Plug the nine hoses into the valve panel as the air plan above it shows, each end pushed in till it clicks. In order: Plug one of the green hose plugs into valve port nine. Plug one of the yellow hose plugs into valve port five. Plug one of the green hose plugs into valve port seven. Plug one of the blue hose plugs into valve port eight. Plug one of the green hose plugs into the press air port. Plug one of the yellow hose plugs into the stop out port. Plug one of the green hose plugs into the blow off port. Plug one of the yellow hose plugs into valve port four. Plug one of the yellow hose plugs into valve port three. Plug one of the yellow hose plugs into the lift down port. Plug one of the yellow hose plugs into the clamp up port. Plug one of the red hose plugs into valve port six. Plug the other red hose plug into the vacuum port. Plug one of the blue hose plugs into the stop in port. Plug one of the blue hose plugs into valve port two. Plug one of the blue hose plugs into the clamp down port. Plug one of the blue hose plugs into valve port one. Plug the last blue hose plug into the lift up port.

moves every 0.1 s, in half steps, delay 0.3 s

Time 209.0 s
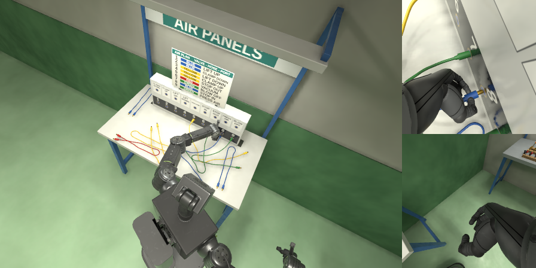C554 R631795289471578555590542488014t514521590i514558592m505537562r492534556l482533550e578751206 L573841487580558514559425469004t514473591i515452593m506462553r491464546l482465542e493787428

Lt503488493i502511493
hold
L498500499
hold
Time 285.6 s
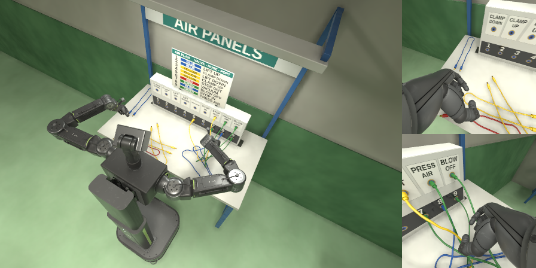C554 R547807450477582553597524505014t514521591i514558592m505537562r492534555l482533550e569754360 L407794487558578479525458413013t514479590i514443591m505463562r492467555l482468550e330762426

R449540542509474484500
R473522524505486491500
hold
hold
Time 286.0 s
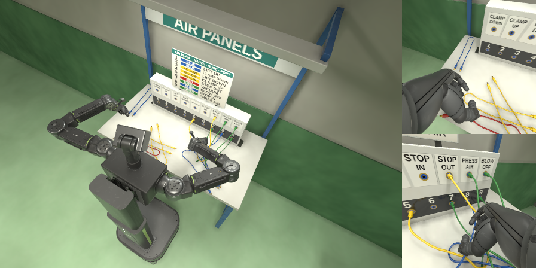C554 R529817460478583551594504534014t514521591i514558592m505537562r492534555l482533550e565760375 L407794487558578479525458413013t514479590i514443591m505463562r492467555l482468550e330762426

hold
R502500497502500501500
B500506498
B500516494
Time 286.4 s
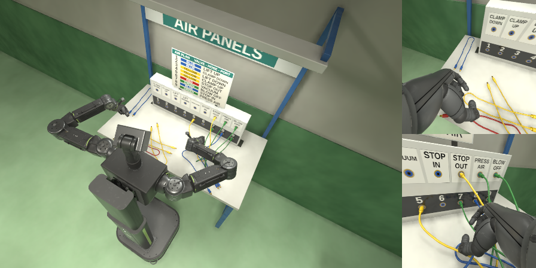C554 R525820463478583551592500540014t514521591i514558592m505537562r492534555l482533550e563762379 L407794487558578479525458413013t514479590i514443591m505463562r492467555l482468550e330762426

B501528489
B501538485
B501547482
R495498502 B502554479
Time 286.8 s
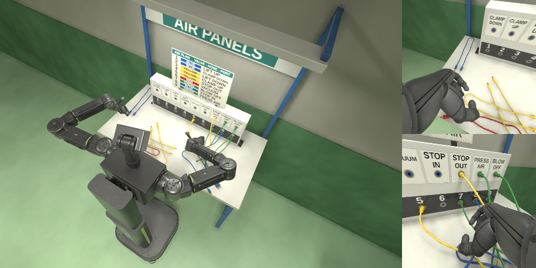C554 R524820464478582552592500539014t514521591i514558592m505537562r492534555l482533550e561762379 L406793489558579478524458412013t514479590i514443591m505463562r492467555l482468550e328762428

B502559477
B502560476
B502559477
B502556478
